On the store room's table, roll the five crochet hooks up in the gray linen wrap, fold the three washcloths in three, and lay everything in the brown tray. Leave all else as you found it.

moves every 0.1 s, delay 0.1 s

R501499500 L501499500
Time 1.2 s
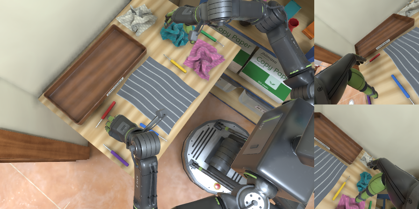C576 R522678368500600500419500559096t515488623i521606624m504606625r487607622l472604602e604667379 L474691281500600501580501441096t515512623i521394624m504394625r487393622l472396602e497683200

B499505500
B497517500
B495531500
B493543500
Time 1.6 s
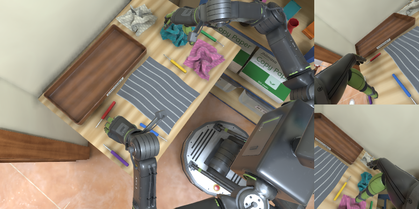C576 R521678366500600499419501559096t515488623i521606624m504606625r487607622l472604602e602667376 L473691278500600500580500441096t515512623i521394624m504394625r487393622l472396602e495683197

B491550500
B491549500
B493541500
B496527500
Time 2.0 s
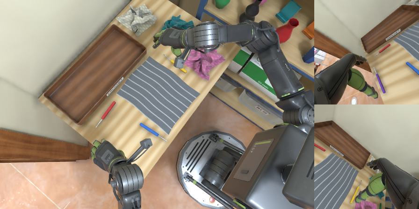C576 R510677344501600500419500559096t515488623i521606624m504606625r487607622l472604602e593666358 L463691257500600501581500441096t515512623i521394624m504394625r487393622l472396602e487683179

B498511500
hold
hold
hold
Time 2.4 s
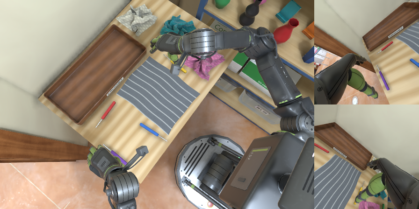C576 R509678343501600500419501559096t515488623i521606624m504606625r487607622l472604602e591667352 L461691255500600501580500441096t515512623i521394624m504394625r487393622l472396602e483683174

hold
hold
hold
hold
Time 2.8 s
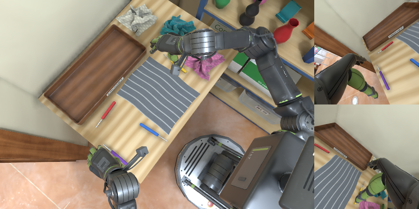C576 R508677341501600500419500559096t515488623i521606624m504606625r487607622l472604602e590667352 L461691253500600501581500441096t515512623i521394624m504394625r487393622l472396602e484683173

hold
R502497500 L501497500
R501492499e500493500 L501492499e500493500
R501484499e500485500 L501484500e500485500
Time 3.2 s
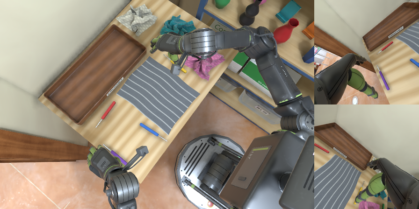C576 R508677342501600500419501559096t515488623i521606624m504606625r487607622l472604602e590666352 L461691254500600501580500441096t515512623i521394624m504394625r487393622l472396602e483683173

R501477500e499479500 L501477500e500479501
R502473500e499476499 L502473500e499477502
R501474500e499477499 L502473500e499477502
R501478500e499479500 L501477500e500479501
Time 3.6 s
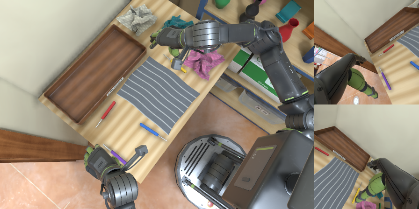C576 R508667341500600500419500559096t515488623i521606624m504606625r487607622l472604602e590658352 L461681254500600501580500441096t515512623i521394624m504394625r487393622l472396602e483674173

R501478500e500479500 L501478500e500479500
R502478500e500479500 L501478500e500479501
R502478500e500480500 L501478500e500480501
R502479500e500480500 L501478500e500480500
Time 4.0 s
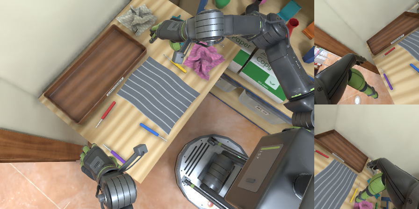C576 R508657341501600500419501559096t515488623i521606624m504606625r487607622l472604602e590646352 L461670254500600501580500441096t515512623i521394624m504394625r487393622l472396602e483663174

R501480500e500481500 L502480500e500480500
R501483500e500483501 L502483500e500482499
R501489500e500488501 L501489500e501487498
hold
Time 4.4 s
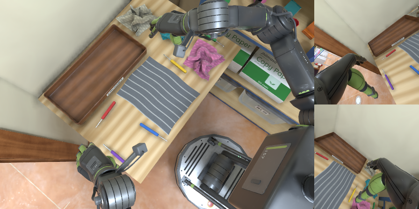C576 R508650341501600500419500559096t515488623i521606624m504606625r487607622l472604602e590640352 L461664254500600501580500441096t515512623i521394624m504394625r487393622l472396602e483657173

hold
hold
hold
hold
